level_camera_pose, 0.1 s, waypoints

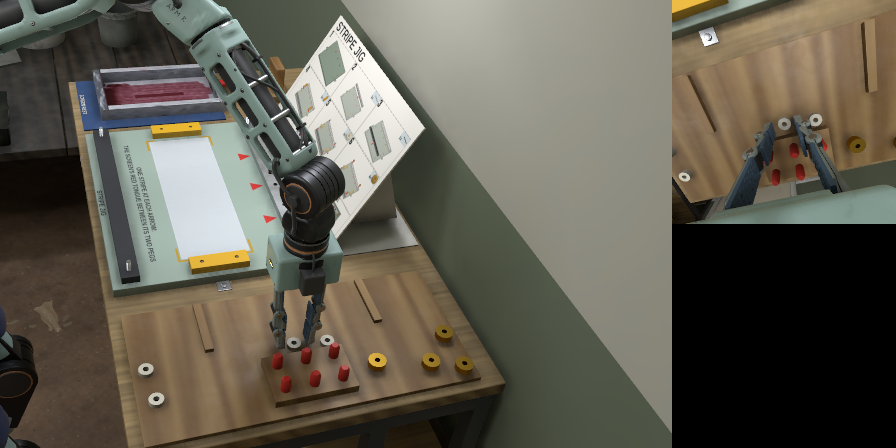R 42 902 834, 0 100 0, 95 0 33, 35. Base. Camera 943, 7 63 77, 99 -12 0
R510725458500600500595500533035 B500500500

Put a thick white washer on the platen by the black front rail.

R510727458500600500594501533035
